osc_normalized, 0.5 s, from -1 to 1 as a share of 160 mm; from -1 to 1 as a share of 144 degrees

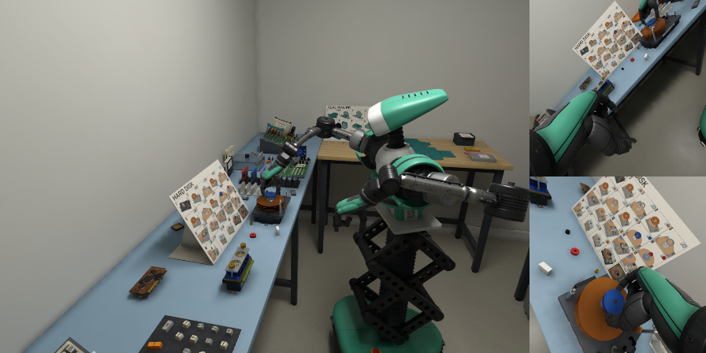R 556 -120 119, 0 0 -100, 97 25 -1, 30, tips 15 15 124, 15 77 125, 6 44 66, -10 41 59, -22 41 54. L 331 399 221, -1 0 -100, -86 50 1, 38, tips 15 -10 125, 15 -83 126, 6 -43 74, -10 -40 66, -22 -39 59. Base. Camera 591 1297 762, -1 -93 -37, -100 2 -2

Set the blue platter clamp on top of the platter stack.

[0.000, 0.002, -0.041, 0.000, 0.000, 0.000, 0.68, 0.000, 0.000, 0.000, 0.000, 0.000, 0.000, 0.000, 0.000, 0.000, 0.000, 0.000, 0.000, 0.000, 0.000, 0.000, 0.000, 0.000, 0.000, 0.000, 0.000, 0.000, 0.20, 0.000, 0.000, 0.000, 0.000, 0.000, 0.000, 0.000, 0.000, 0.000, 0.000, 0.000, 0.000, 0.000, 0.000, 0.000, 0.000, 0.000, 0.000]
